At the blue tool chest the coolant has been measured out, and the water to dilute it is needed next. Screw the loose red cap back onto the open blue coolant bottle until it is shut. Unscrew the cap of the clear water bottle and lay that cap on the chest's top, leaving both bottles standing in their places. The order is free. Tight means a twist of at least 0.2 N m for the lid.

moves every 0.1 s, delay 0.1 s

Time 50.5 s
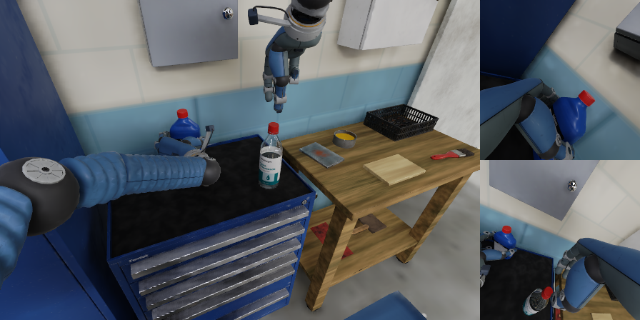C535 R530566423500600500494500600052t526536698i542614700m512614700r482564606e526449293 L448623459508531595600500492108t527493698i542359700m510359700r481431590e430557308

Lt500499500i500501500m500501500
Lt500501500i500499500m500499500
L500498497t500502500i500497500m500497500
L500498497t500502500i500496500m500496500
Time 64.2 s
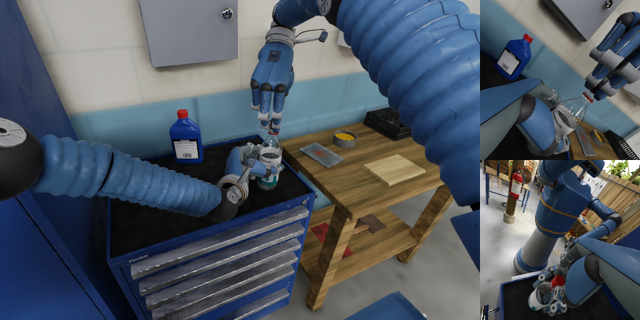C535 R529584423500600500463500407023t526551698i542602700m510597698r482569590e545497353 L528623422580531552555500416064t525471698i542381699m511380699r481431590e423542308

hold
hold
hold
R500498496
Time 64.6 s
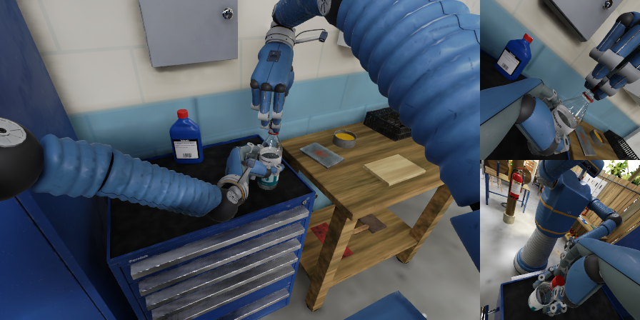C535 R529584423500600500462500407023t526551698i542602700m510597698r482569590e545497352 L528623421580531552555500416064t525470698i542381699m511380700r481431590e423542308

hold
Lt504476496i498512498
hold
R500498497
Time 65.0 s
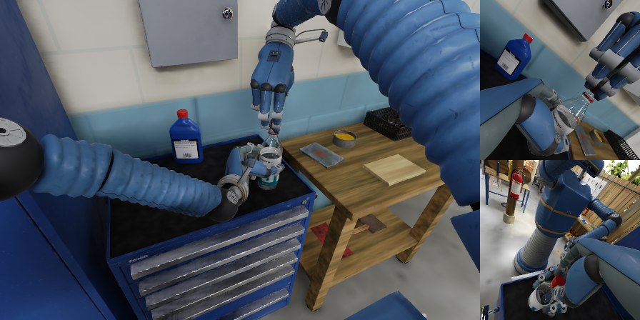C535 R529584423500600500462500407023t526551698i542602700m510597698r482569590e545497352 L528623421580531552555500416064t525470698i542381699m511380700r481431590e423542308

hold
R500494496 Lt502485498i499507499m500507498
R500485496500502500500 Lt500497500i500501500m500501500
R499477497500507500500 Lt500501500i500499500m500499500
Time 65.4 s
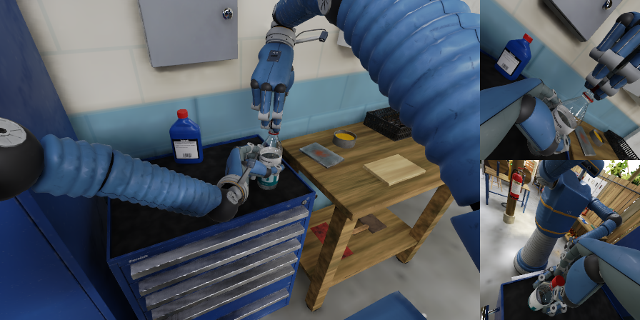C535 R530584423500600500463500407023t526551698i542602700m510597698r482569590e545497352 L528623421580531552555500416065t525471698i542381699m511380699r481431590e423542308

R498474499500513500500 Lt500502500i500497500m500498500
R495477502500519500500 Lt500503500i500496500m500497500
R490483509500522500500 L500498498t500506500i500494500m500495500r500501502
R485488515500523500500 Lt501513500i500486500m500486500r500502508
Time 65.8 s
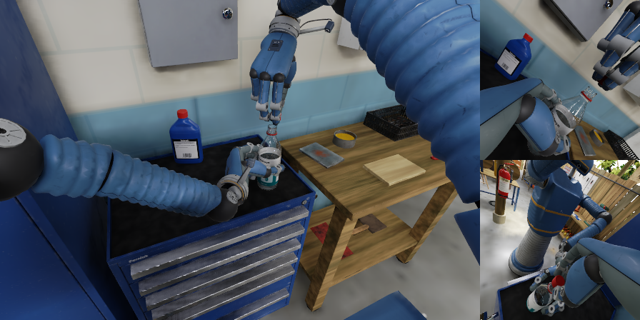C535 R529577423500600500451500413023t526551698i542602700m510597698r482569590e547493351 L528623421580531552555500416070t525473698i542378700m511376700r481431590e423542308

R482493518500523500500t504516496i498487497 Lt501515500i500485500m500484499r500504510
R481497519501524501500 L496497497i500489500m500490500r500503510
R480498521501524501500 L488493491r500501508
R479499522501524501500 L477489483r500500505
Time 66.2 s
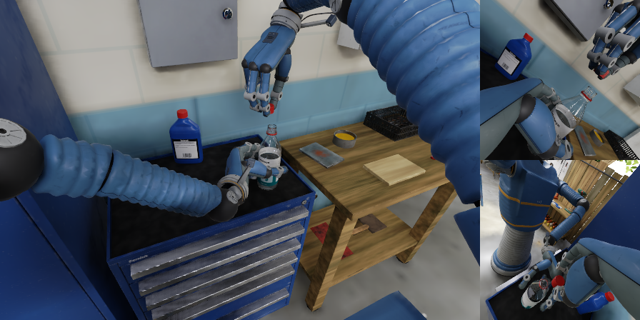C535 R524574430501600499428500431023t526551698i542602700m510597698r482569590e550497353 L528623421580531552555500416101t526488698i542362700m511360699r482435601e423542308

R477501523502523501500 L466485477r500500503
R477507522502523501500 L460483473
R479513521502523501500 L457482472
R482521519502522501500e502517507 L459482472
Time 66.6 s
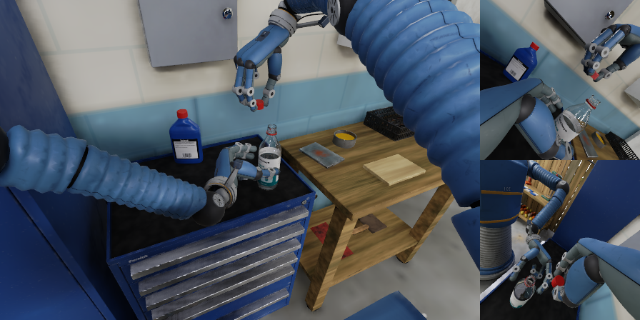C535 R517574438501600498413500451023t526551698i542602700m510596698r482569590e550501355 L519620416579531553556500417104t526490698i542361700m511360700r482435606e413535306

R484534517502518501500e500523509 L463484475
R487547514503512500500e499531512 L469486478
R490558510 L476489483
R493565505 L483492488
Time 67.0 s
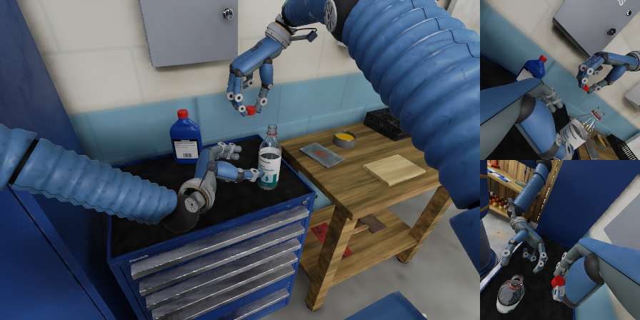C535 R511585446500600498403500475023t527551698i542602700m510596698r482569590e550504357 L505614406579531553556500417104t526490698i542361700m511360700r482436606e400528302

R496568501502500501500 L490494493
R498568498
R500568497
R500567496
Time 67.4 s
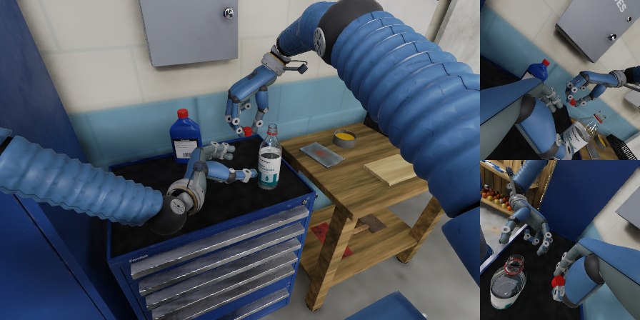C535 R510608449501600499403500477023t527551698i542602700m510596698r482569590e549514360 L500612403579531552555500416104t526490698i542361700m511360700r482436606e395525300

R500563495
R499554495
R499542496
R500531496
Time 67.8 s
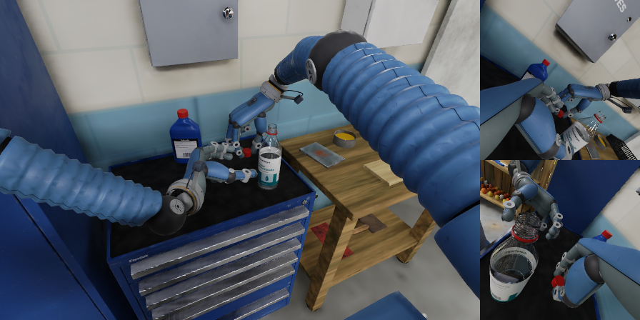C535 R510630448500600499403500477023t527551698i542602700m510596698r482569590e548527362 L500612403580531552555500416104t526490698i542361700m511360700r482436606e395525299

R500521496
R500516496
R500514496
R500511496
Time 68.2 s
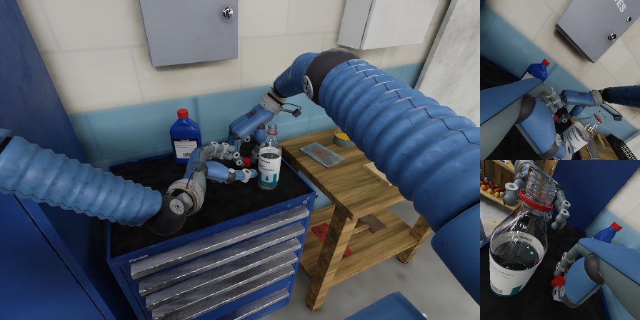C535 R510640448500600499403500477023t527551698i542602700m510596698r482569590e548533363 L500612403580531552555500416104t526490698i542361700m511360700r482436606e395525300

R500506496
R500504496t502516496i498487496
hold
hold
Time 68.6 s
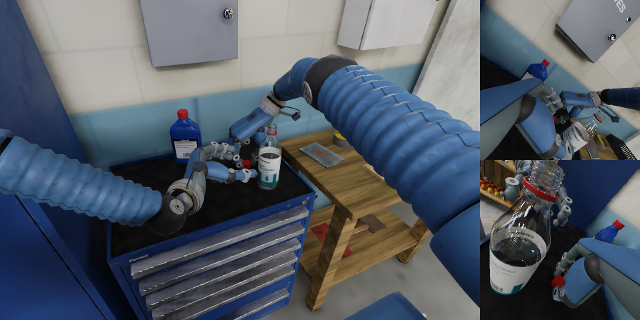C535 R509642449500600500403500477023t527550698i542602700m510596698r482569590e548536364 L500612404580531552555500416104t526490698i542361700m511360700r482436606e395526300

hold
R500501496t501514496i499489496m500497498e508520503
R500498496t501506499i499495499m500499500
Rt500499500i500501500m500501500
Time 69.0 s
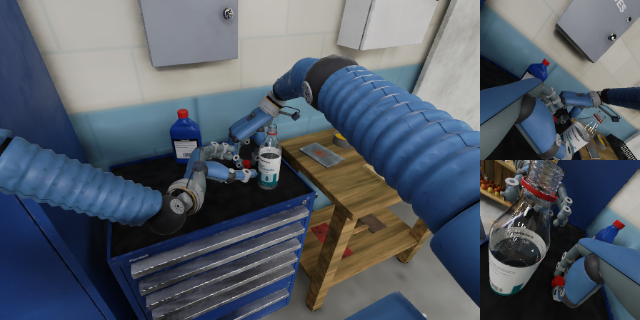C535 R509642449500600500403500477023t527550698i542602700m510596697r482569590e548536364 L500612404580531552555500416104t526490698i542361700m511360700r482436606e395526300

Rt500498500i500502500m500502500
Rt500497500i500503500m500503500
R500495496t500496500i500504500m500504500
R500486496t500488500i499510500m500511501r500498506
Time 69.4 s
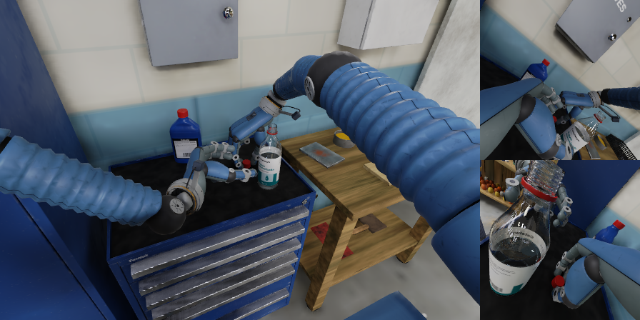C535 R509642448500600500403500477028t526548698i542605700m510599698r482569590e549534364 L500612403580531552555500416104t526490698i542361700m511360700r482436606e395525300

R500473497t500485500i500511500m500514502r500498508
R499456497t500491500i500507500m501511502r500498508
R499445496i500502500m501506501r500499508
R500438496r500498507
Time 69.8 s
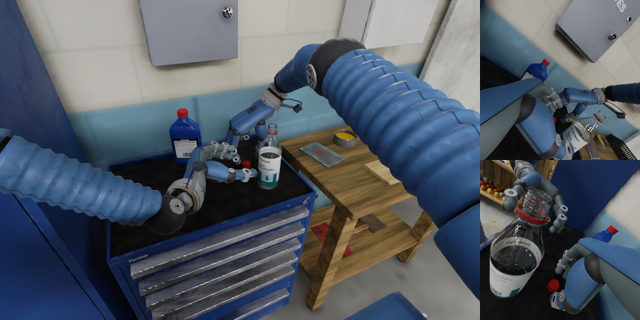C536 R509633448500600500403500477054t526534698i542615700m511613700r482566599e549528362 L500611403580531552555500416104t526490698i542361700m511360700r482436606e395525299

R500437496r500499506
R499437497
R499439497
R499443497
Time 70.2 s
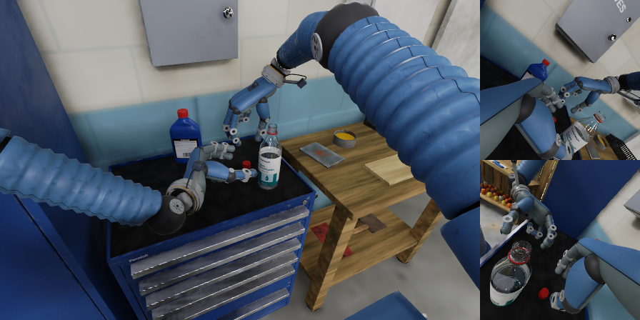C535 R510614448500600501403500477055t526534698i541615700m511614700r482565606e548515360 L500611403580531552555500416104t526490698i542361700m511360700r482436606e395525300

R499450496e507504503
R499460496
R500470496
R500482496
